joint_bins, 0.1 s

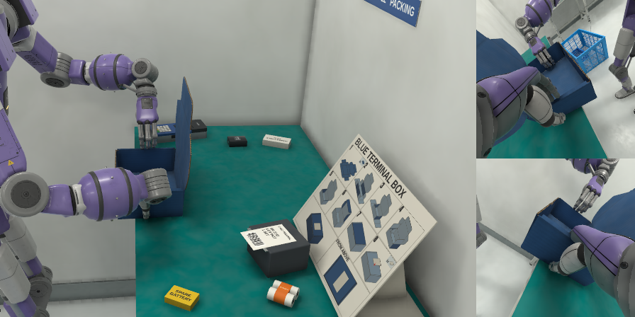R joints 27 27 -25 83 79 -75 -79, 383 -101 838, 0 22 -98, 0 98 22, 16, tips 16 42 124, 23 75 126, 4 71 125, -12 70 122. L joints 31 41 -24 97 80 -82 -65, 389 186 918, 1 -2 -100, -2 100 -2, 35, tips 15 -22 124, 21 -72 126, 5 -72 126, -13 -72 122. Torso joints 530. Base. Camera 337 -1369 1646, 20 87 -45, 98 -19 6

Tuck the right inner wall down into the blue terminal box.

128 128 128 128 128 128 128 38 127 124 129 127 130 127 128 129 128 128 128 128 128 128 128 128 128 128 128 87 128 128 128 128 128 128 128 128 128 128 128 128 128 128 128 128
